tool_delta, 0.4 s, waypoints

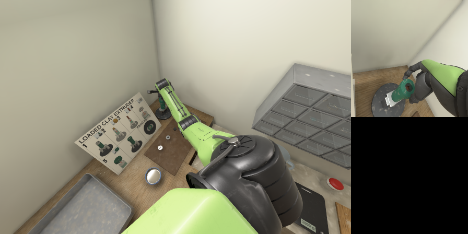R -97 596 639, 0 100 0, -12 0 99, 15, tips -5 25 124, 35 67 125, 6 45 69, -10 42 62. Base. Head -38 52. Camera 754, 0 78 62, 100 0 0

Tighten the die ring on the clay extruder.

R500500500500500500491t519512498i488485495m500500499r500500500 B500500500 E502499
